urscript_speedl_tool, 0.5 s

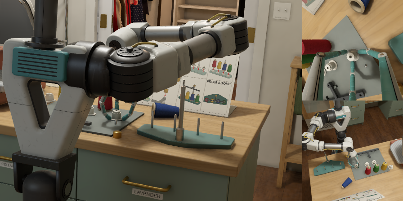R -92 488 1681, -4 93 38, 9 38 -92, 41, tips 0 -27 200, 23 13 200, -24 14 200. Base. Camera 1414, 1 25 97, 100 -6 0

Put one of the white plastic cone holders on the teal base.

speedl(in_tool([0.000, 0.000, 0.000, 0.00, 0.00, 0.00]), a=5)
rq_move(212)
set_thumb([0.000, 0.015, 0.000])
set_index([-0.012, -0.007, 0.000])
set_middle([0.015, -0.008, 0.000])
set_base([0.000, 0.000, 0.000])
